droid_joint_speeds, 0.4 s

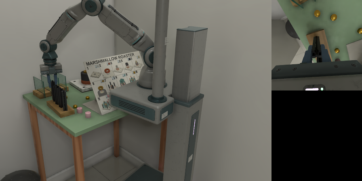R joints -45 45 -18 93 18 46 45, 531 300 125, 0 0 -100, -43 -90 0, 22. Torso joints 593. Base. Camera -640 1029 617, 57 -73 -37, -78 -62 2

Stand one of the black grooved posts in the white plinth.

[0.12, -0.23, -0.05, 0.02, -0.09, 0.20, -0.15, 1.00, 0.000, 0.000, 0.000, 0.000]
